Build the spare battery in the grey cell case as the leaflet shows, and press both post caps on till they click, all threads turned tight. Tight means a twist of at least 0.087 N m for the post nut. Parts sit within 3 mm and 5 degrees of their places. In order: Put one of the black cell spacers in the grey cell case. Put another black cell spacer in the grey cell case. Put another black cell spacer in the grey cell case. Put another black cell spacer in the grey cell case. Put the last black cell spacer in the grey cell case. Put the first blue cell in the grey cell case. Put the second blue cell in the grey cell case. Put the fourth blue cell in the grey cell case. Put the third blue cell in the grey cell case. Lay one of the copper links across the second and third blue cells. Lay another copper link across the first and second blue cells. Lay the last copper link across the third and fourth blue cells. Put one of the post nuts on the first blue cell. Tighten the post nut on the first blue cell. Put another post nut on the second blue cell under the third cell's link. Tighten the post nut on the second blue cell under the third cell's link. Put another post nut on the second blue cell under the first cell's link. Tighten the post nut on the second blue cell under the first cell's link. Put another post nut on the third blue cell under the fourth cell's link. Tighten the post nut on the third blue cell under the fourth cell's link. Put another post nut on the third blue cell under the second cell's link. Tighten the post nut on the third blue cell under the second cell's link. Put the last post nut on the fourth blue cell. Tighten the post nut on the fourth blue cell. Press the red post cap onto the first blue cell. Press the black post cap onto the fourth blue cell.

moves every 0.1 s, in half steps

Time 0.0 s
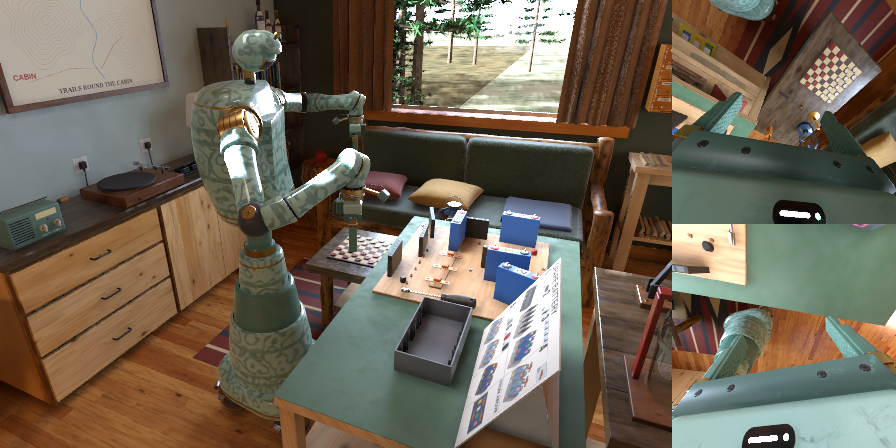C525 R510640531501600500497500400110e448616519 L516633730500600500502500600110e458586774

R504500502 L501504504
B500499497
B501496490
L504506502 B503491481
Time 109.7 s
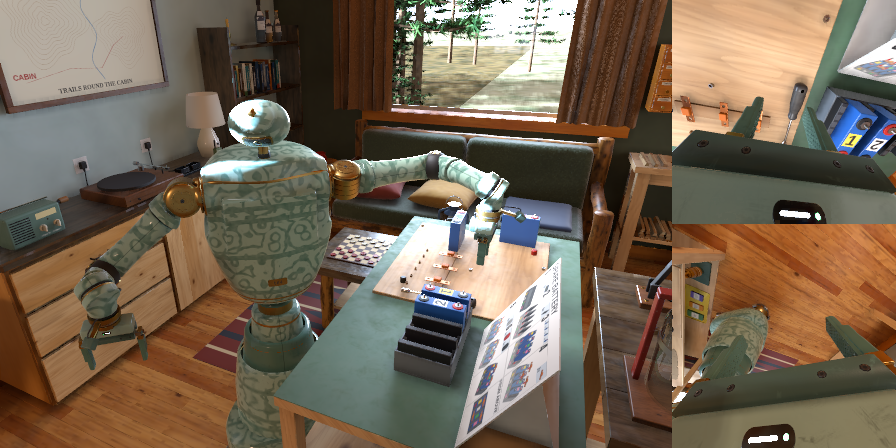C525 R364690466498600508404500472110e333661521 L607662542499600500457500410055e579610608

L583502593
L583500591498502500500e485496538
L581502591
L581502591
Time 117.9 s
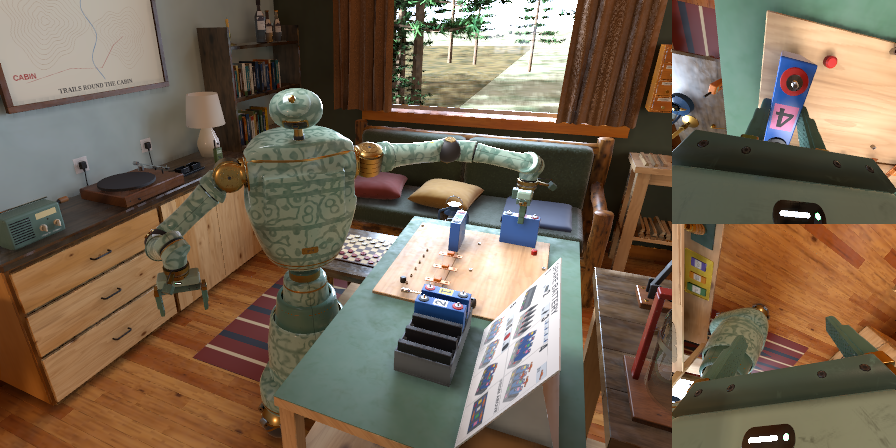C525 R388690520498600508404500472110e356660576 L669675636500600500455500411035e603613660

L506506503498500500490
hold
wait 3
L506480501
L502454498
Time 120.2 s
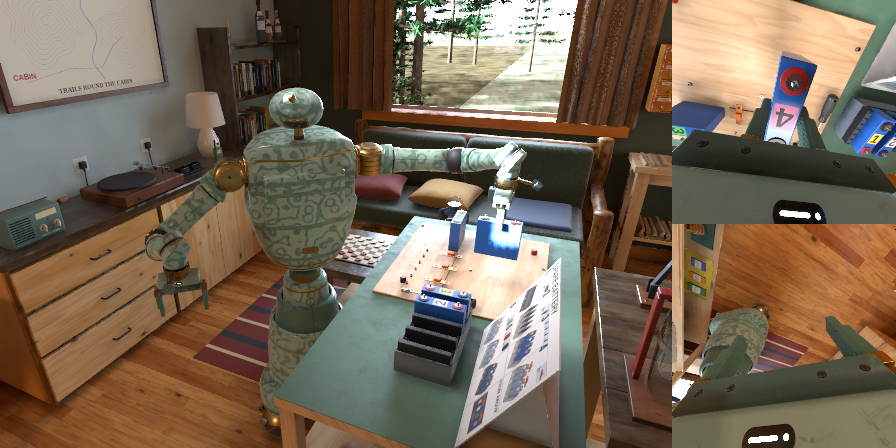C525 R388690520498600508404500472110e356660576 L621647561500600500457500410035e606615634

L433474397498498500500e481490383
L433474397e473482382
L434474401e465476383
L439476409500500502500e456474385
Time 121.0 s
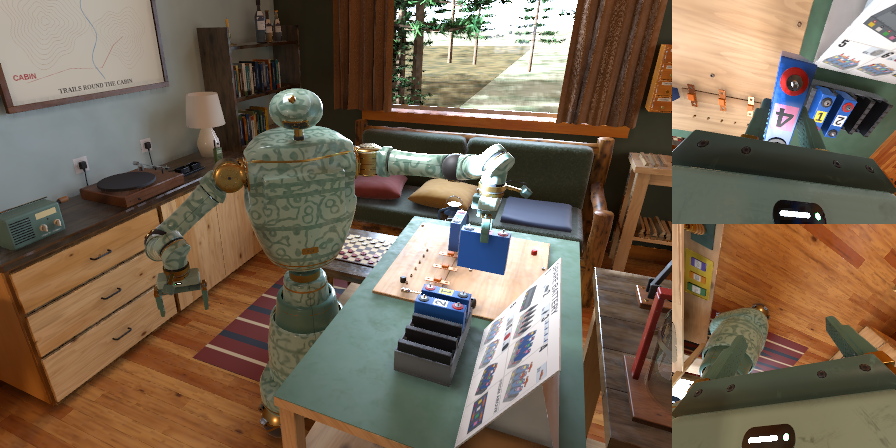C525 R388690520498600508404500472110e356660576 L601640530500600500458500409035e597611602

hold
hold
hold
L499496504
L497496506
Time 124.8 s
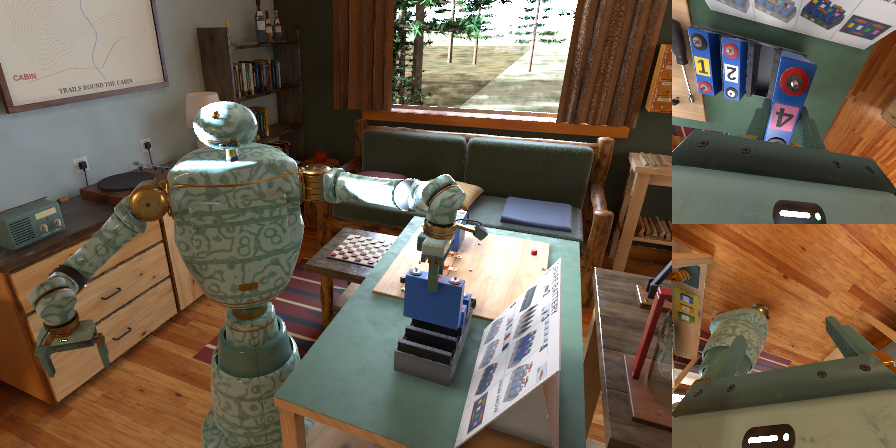C525 R342690459497600508404500472110e311661515 L556641471500600499458499409035e550610540

L492540499
L492550501
L494538503
L496520503
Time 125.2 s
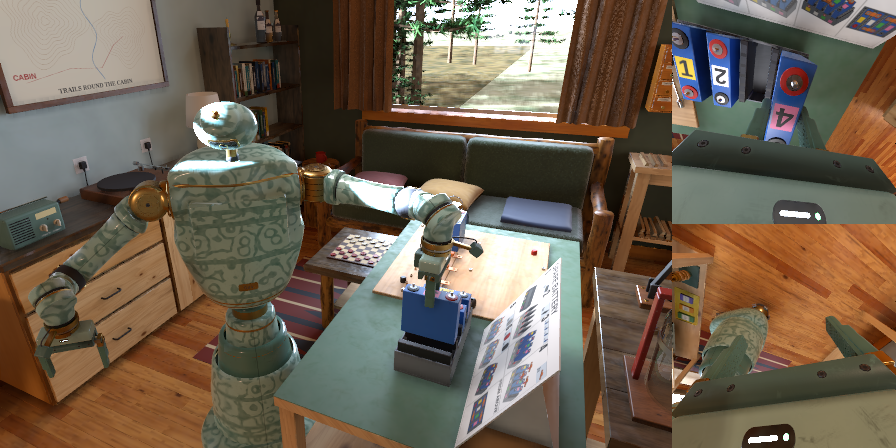C525 R342690459497600508404500472110e311661515 L554652470500600499458499409035e550616541

hold
hold
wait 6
L498488502
L496486499
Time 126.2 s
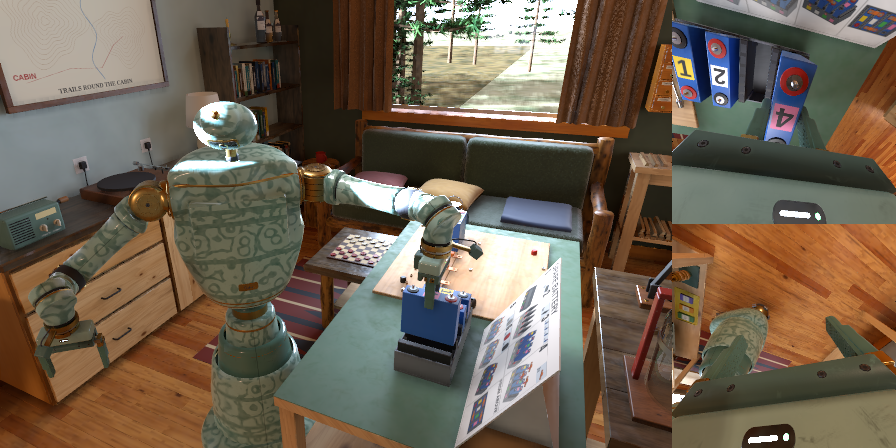C525 R342690459497600508404500472110e311661515 L554652470500600500458499409035e550617541

hold
hold
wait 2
L498492502500500498500
hold
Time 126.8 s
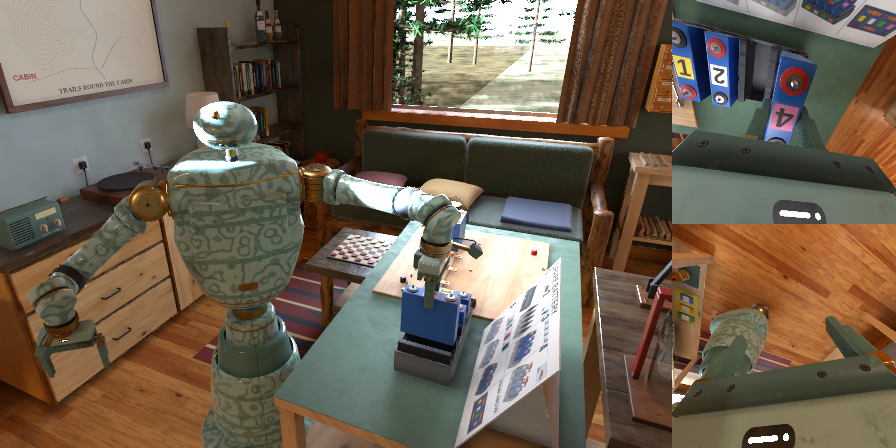C525 R342690459497600508404500472110e311661515 L554652470500600500458500409035e550617540

L498496502502500500500
L500500502
L500504502500500500500
L498504502
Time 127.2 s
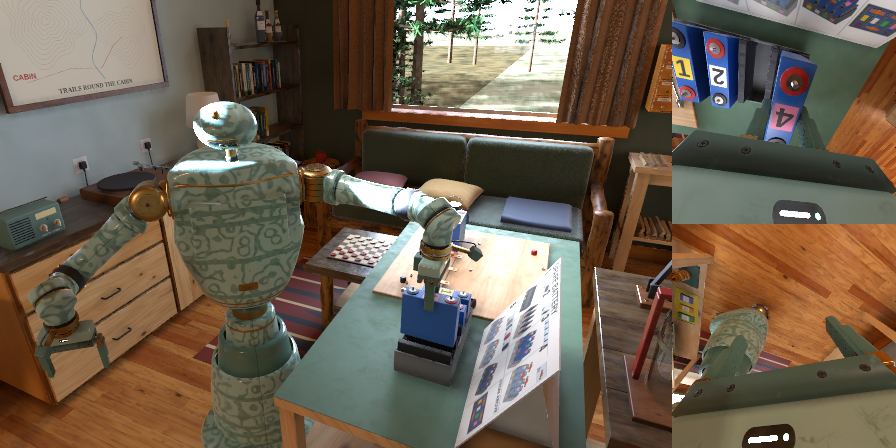C525 R342690459497600508404500472110e311661515 L554654470500600500458500409035e550617540

L498502504
L498500502
L500502502
L498502502
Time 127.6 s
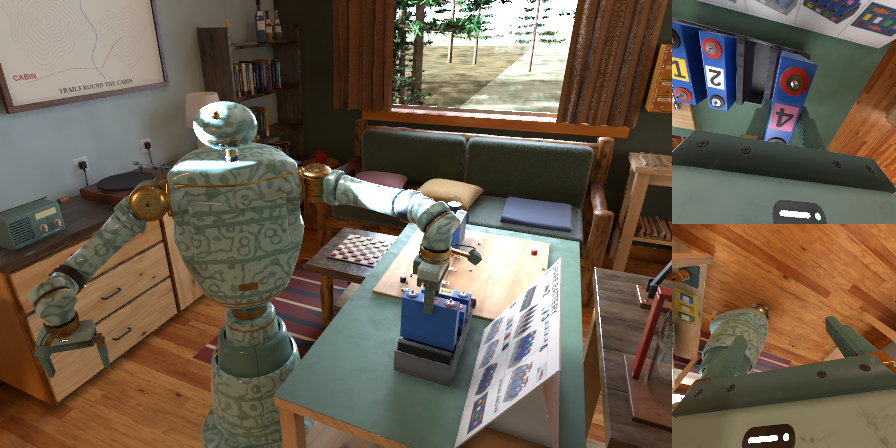C525 R342690459497600508404500472110e311661515 L554656470500600500458500409035e550619541

L498502502
L498502502
L499502504
L499502504
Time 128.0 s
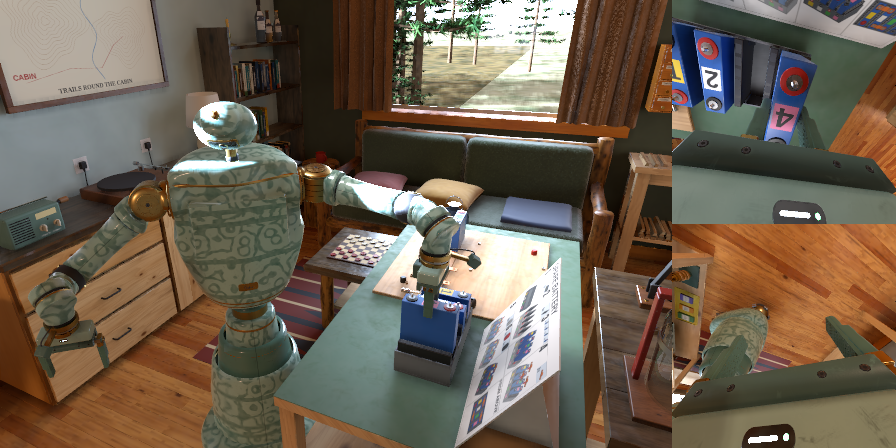C525 R342690459497600508404500472110e311661515 L554658470500600500458500409035e550620541

L498502502
L498504502
L498502502
L500502502
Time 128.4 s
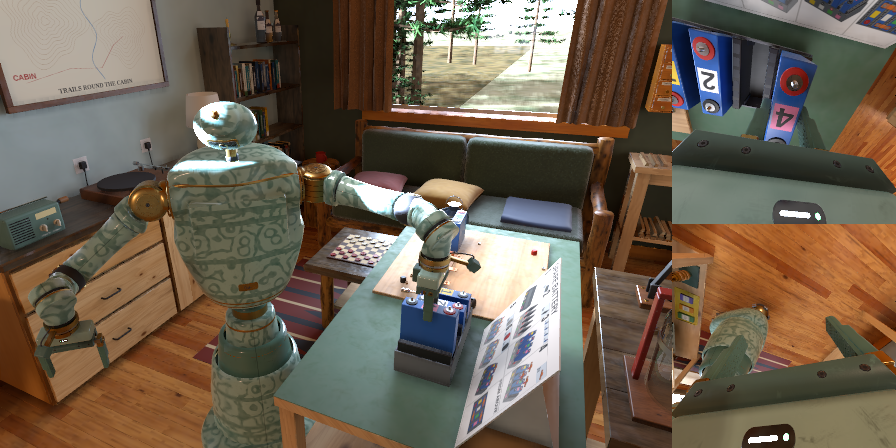C525 R342690459497600508404500472110e311661515 L554661470500600500458500409035e550621541

L500502502
L498504502
L498502502
L498502504
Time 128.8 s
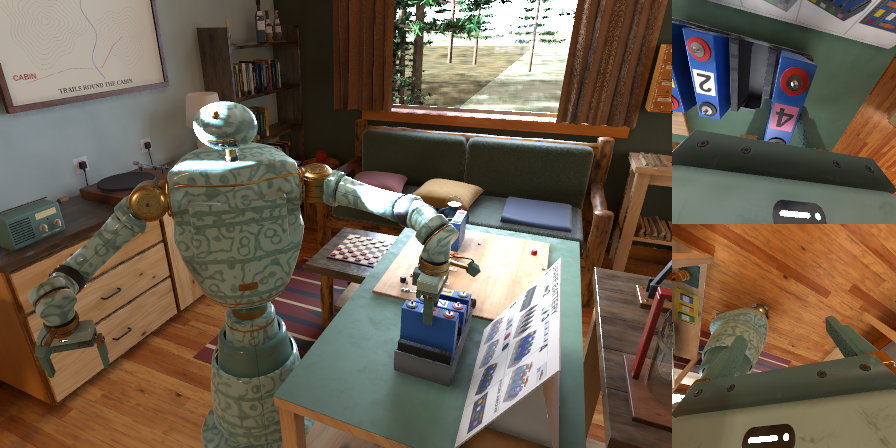C525 R342690459497600508404500472110e311661515 L554663470500600500458500409035e550623541

L499502504
L500502502
L498502502
L498502502
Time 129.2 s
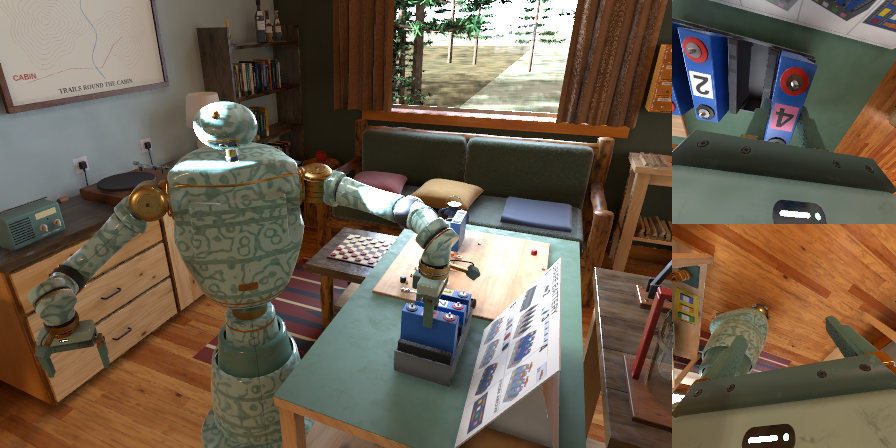C525 R342690459497600508404500472110e311661515 L554666470500600500458500409035e550624542

L498502502
L498502502
L498502502
L498502502
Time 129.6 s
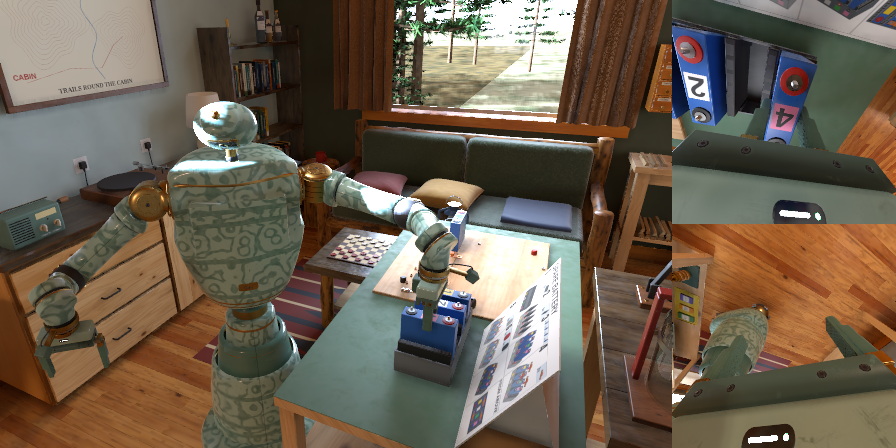C525 R342690459497600508404500472110e311661515 L554668470500600500458500409035e550625542

L498502502
L498502502
L498502502
L498504502
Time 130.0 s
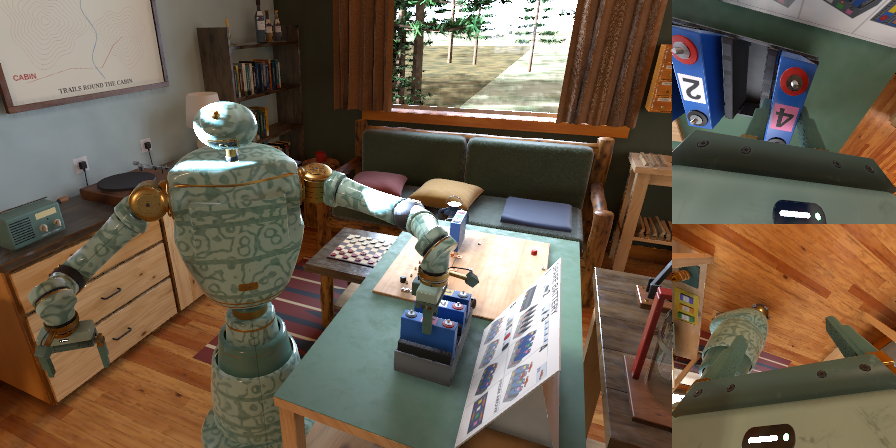C525 R342690459497600508404500472110e311661515 L554670470500600500458500409035e550626542

L498504502
L498502502
L498502500
L500502500
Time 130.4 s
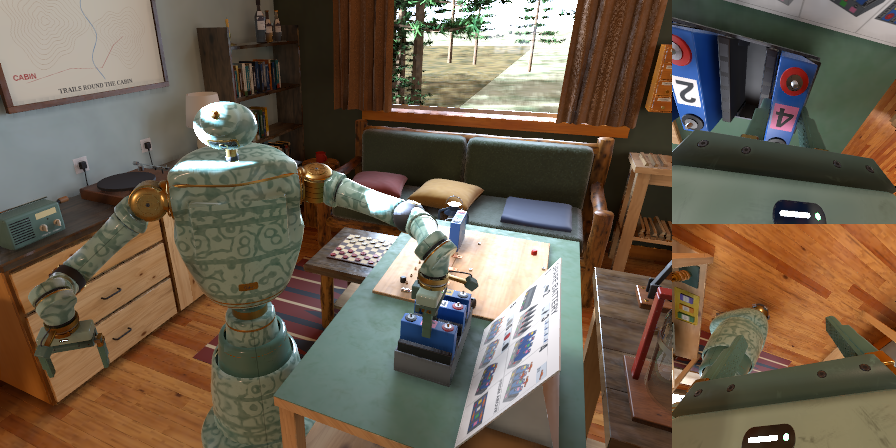C525 R342690459497600508404500472110e311661515 L554673470500600500458500409035e550628542

L498502502
L498502502
L498502502
L498502502
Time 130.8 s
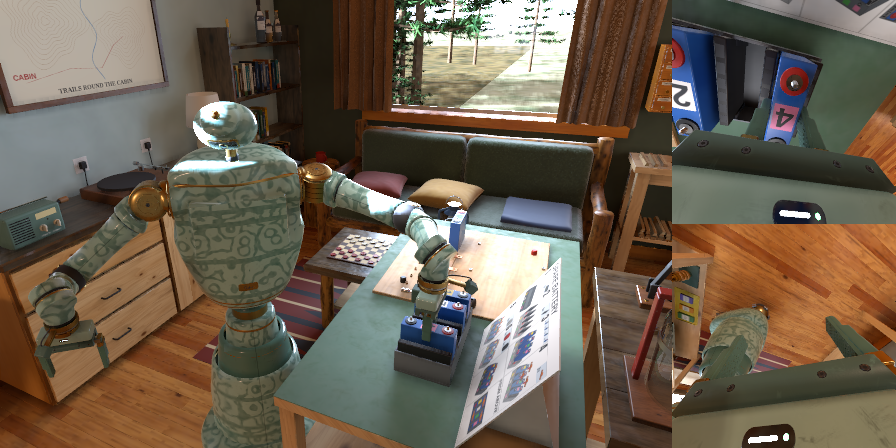C525 R342690459497600508404500472110e311661515 L554675470500600500458500409035e550629542

L498500500
L498498500
L498496502
L498496502
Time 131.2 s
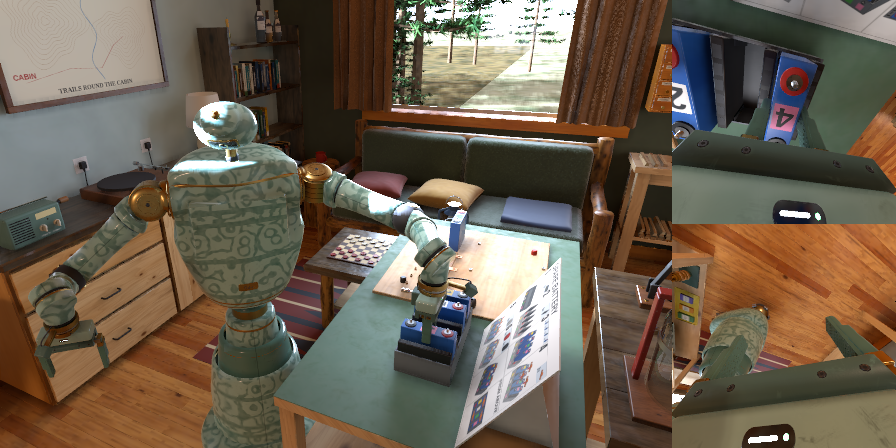C525 R342690459497600508404500472110e311661515 L554677470500600501458501409035e549630542

hold
hold
L498502500500500500510
L498502500500500500507
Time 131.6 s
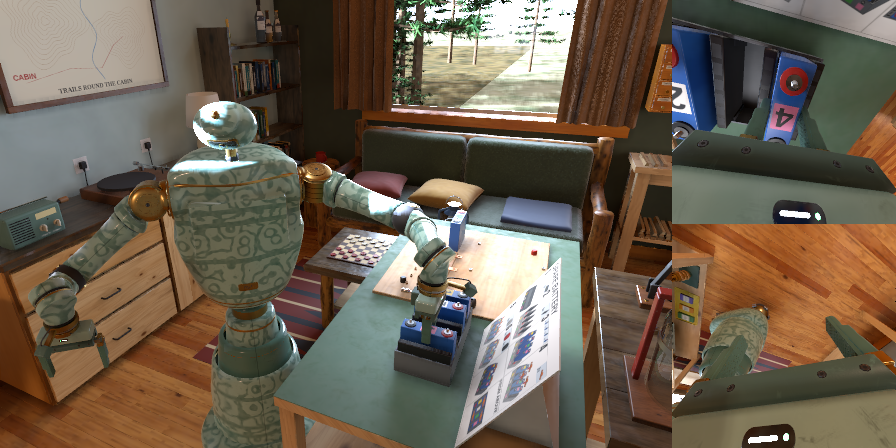C525 R342690460498600508404500472110e311661515 L554677470500600500458500409043e549630542

hold
hold
L502494502
L499470504
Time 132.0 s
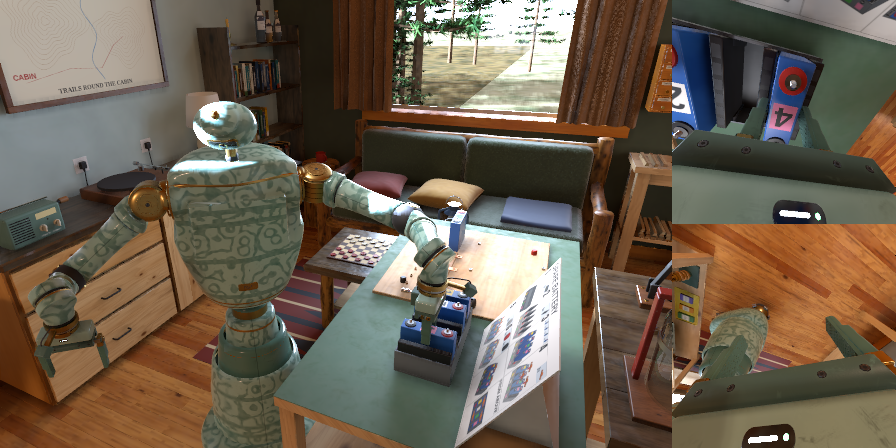C525 R342691460498600508404500472110e311661515 L554676470500600500458501409042e549630542

L499446504
L501434506500498500500
L506436515500496500513
L512454534500490500500
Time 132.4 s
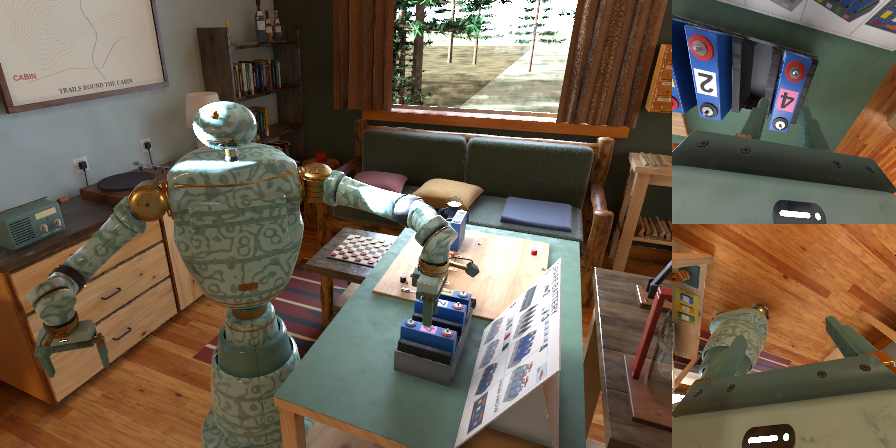C525 R342691459498600508404500472110e311661515 L555663472501600500460500408042e551624543

L519472557500484502500
L529488586500478502500
L537496608502472500500
L539498618502468500500
